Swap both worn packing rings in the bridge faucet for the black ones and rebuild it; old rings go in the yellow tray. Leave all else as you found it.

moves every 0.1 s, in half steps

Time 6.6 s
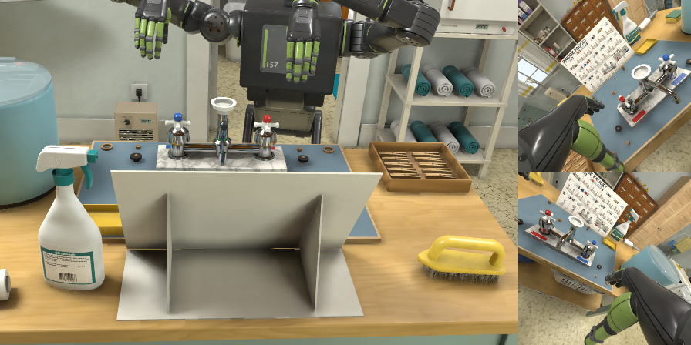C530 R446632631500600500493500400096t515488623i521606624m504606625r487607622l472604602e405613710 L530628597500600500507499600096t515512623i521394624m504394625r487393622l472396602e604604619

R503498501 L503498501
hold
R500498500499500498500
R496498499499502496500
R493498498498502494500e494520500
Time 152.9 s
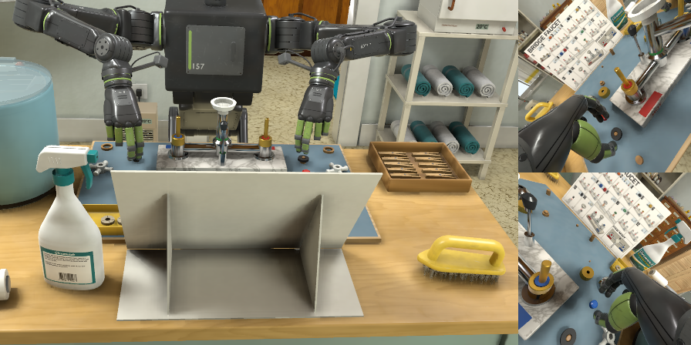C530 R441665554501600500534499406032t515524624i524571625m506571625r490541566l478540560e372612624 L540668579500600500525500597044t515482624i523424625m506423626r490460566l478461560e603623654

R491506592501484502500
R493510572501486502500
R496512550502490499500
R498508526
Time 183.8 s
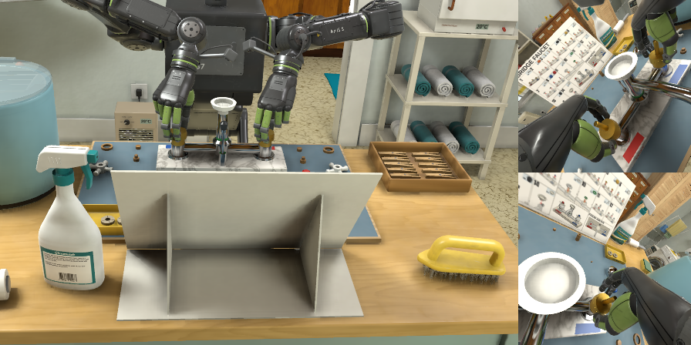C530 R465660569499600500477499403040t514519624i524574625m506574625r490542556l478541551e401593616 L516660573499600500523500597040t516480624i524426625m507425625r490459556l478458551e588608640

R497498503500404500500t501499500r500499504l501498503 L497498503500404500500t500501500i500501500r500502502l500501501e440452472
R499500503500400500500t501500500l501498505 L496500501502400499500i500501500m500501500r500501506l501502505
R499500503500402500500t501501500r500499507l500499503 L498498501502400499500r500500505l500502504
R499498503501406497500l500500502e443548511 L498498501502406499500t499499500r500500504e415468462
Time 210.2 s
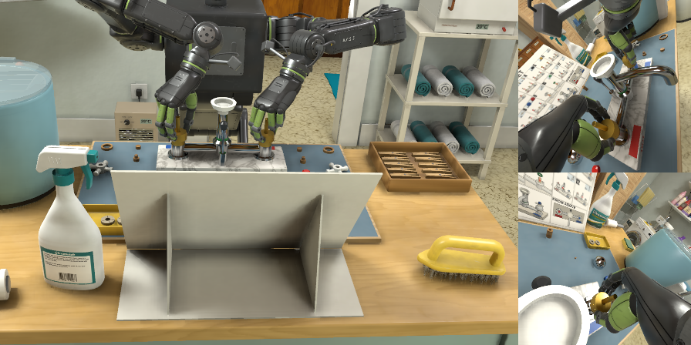C530 R465660569499600499435499424031t514524624i524569625m507570625r490541557l478542551e411593614 L516661573500600500565500576031t515476624i523430625m506431625r490459557l478459551e590612640

R499498503502500499500
Rt504528491r499502499
hold
Rt504529490
R499498503
L497494503
hold
Rt505530490i498486496m499485494
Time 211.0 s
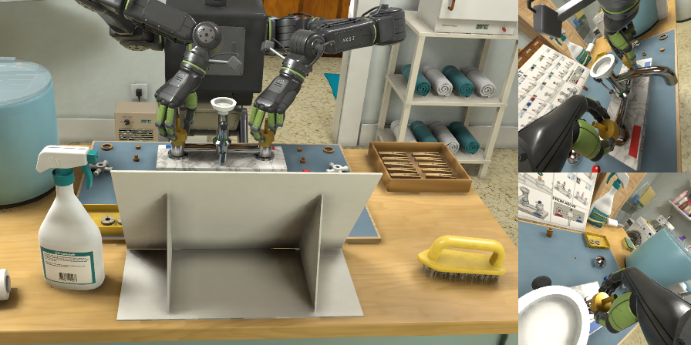C530 R465660569499600500435499424031t514524624i524569625m506570625r490543556l478542551e411593614 L516661573500600500565500576031t515476624i523430625m506430625r490458556l478458551e590612640

hold
hold
R499498503500506500500t503520495i498491498m500490497 L497494503500506500500t502478493i499512497m499511496
Rt500505499i500498499m500498499 Lt500495499i500503499m500503499
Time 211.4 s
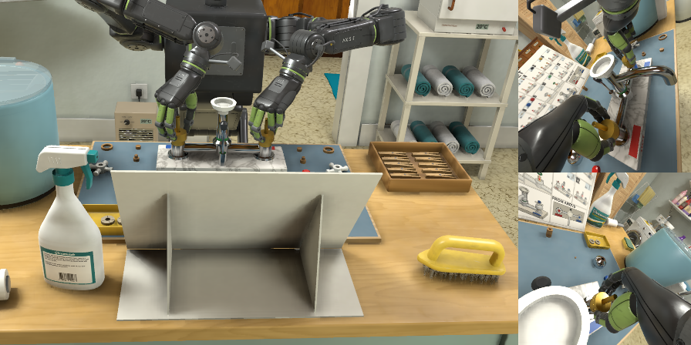C530 R465660569499600500434499425031t515524624i524569625m506570625r490543556l478542551e412593614 L516661573500600500566500575031t515476624i523430625m506430625r490458556l478458551e590612640

R499498503500474500500t499499500i500501500m500502500 L497496503500474500500t500501500i500498500m500499500
R499498503499438498500t500497500i500503500m500504500e443502513 L497496503500438500500t500503500i500496500m501496500
R497498503499416498500t500496500i500504500m500504500 L497496503500416500500t501503500
R496498501500408500500 L497498503502408499500
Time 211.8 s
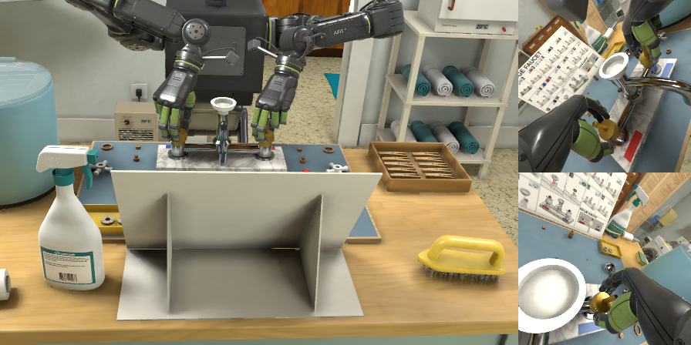C530 R465660569500600500466500406038t514521625i524573625m506574625r490543556l478542551e402594616 L516660574499600500535500594038t514479624i524426625m507427625r490458556l478458551e587606640

R496498501500406500500m500501500 L498500501502404499500i500501500
R498498501500404500500t500498500i500499500m500499500r500498502l500499502e415538518 L500502500500402500500
R499498503500400500500t501500500i500499500r500499504l501498503 L503502501499400498500
R499498503499404498500r500498507l501498506 L503500501501404497500r500502503l500501501e414466464
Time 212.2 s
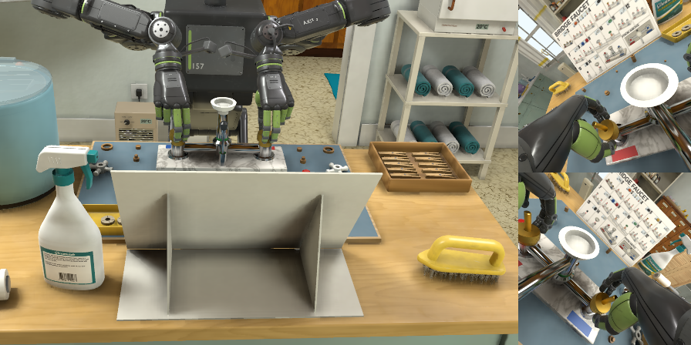C530 R465660570499600500527500404041t514518624i524574625m506575625r490542557l478541552e385602619 L515660573499600500474500596039t515480624i524427625m507426625r490458556l478458551e574597634

R498500501499410498500l500500504 L501500502502410499500r500502506l501502505
R500498500499428498500t500501500i500501500r500500504l500499503 L501498502501426497500
R500496500499460498500r500500502l500500502 L501498504501460497500i500499500r500500504l500501503
Rr500500502 L503500503r500500503l500500502
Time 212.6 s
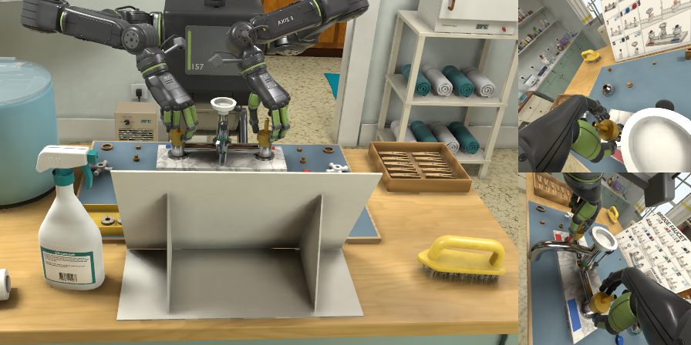C530 R464660569500600500577500436040t515519624i524574625m506574625r490541563l478539557e378611619 L515660573500600500424500565039t515480624i524427625m507426625r490460562l479460555e561594628

Rr500500502l501500502 L503500503500498500500
R503498503r500500502 Lr500500502l501500502
L501498502r500500502
Rr500499501 Ll500500502
Ll500500502
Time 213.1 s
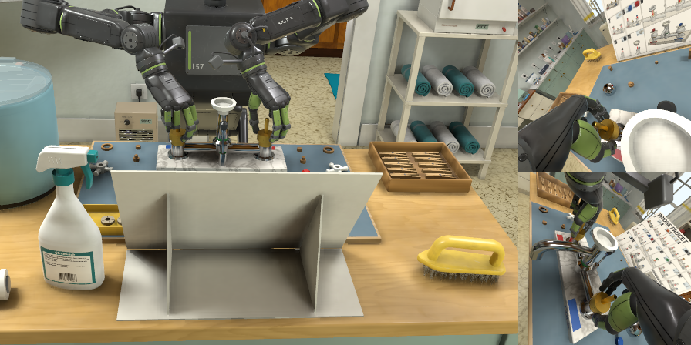C530 R465660569500600500577500436040t515519624i524574625m506574625r490541566l479539559e378611619 L515660573500600500423500564039t515480624i524426625m507426625r490460565l479460557e560594628

L504500501r500500501
R503498503
hold
hold
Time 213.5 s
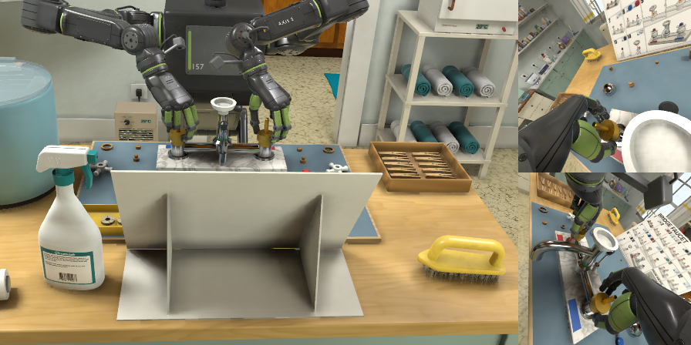C530 R465660569500600500577500436040t515519624i524574625m506574625r490540566l479539559e378611619 L516661573500600500423500564039t515480624i524426625m507426625r490460566l478460559e561594628

hold
R501498502500494500500t500505500i500496500m500495500 L501498502500494500500t500496500i500505500m499504500
R501498502500488500500 L501498502500488500500
R501498502500488500500t500505500i500496500m500495500 L501498502500488500500t500496500m500504500
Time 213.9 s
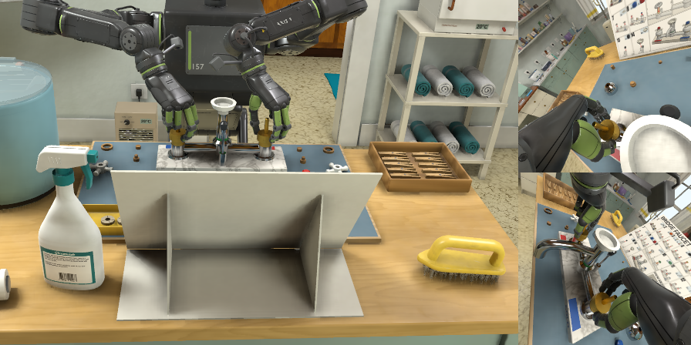C530 R465660569500600500580500440035t515521625i524571625m506571626r490540566l479539559e378612619 L516661573500600500420500560035t515479624i524429625m506429625r490460566l478460559e560594628

R501498502500496500500t500499500i499496500m501500500 L501498502500496500500t501500500i499500500m501500500
R501498502500530500500t501513497i499495499m500494498r500500499l500500499e508474506 L501498502500530500500t502487497i499506498m500506498r500500499l501500499e523496511
R501498502501564502500t502526492i498489497m500488495r500500497l500500497 L501498502500564500500t503474493i499512497m499512496r500500497l501500497
R503496503498582501500t503530490i498487496m499486495 L504496505498582501500t503466488i499517495m499516494
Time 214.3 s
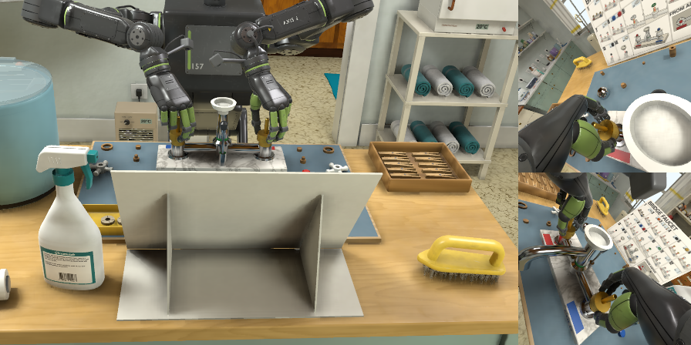C530 R465661569500600500560501420031t514524624i524570625m506570625r490540564l479539557e379607620 L515661573500600500440500580031t517477624i524431625m506430625r490460564l479460557e564594630

R503496503498588501500t504528491r500500497 L503496503499588503500r500500497e580522536
R503496501500592500500t505531490i498485496m500486495r500500497l501501498 L503496503500592500500t501467488i498517495m500517494r500500497l500500498
R504496501500596500500t505533488i498483495m500484494l501501498 L503496501500596500500l500500498
R504496501500598500500r500500497l501501498e591456481 L503496501498598501500r500500497l500499498e570548533
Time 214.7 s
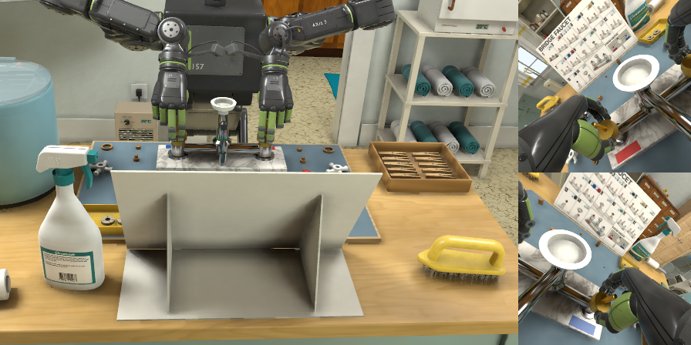C530 R465661569500600500495500400030t513524624i524570625m506569625r490540561l479540555e391598618 L515661573500600501505499600030t517476624i525431625m507430625r490460561l479460555e580601637

R503496501498596501500r500501497l500500498 L503496501499594503500r500499497l500499498
R503496501498590501500t506534487l500500498 L503496501499588503500
R502496499500580500500r500501497l500500498 L502496499498582501500t501467488r500499497l500499498
R502496499500552500500 L500496500498554501500
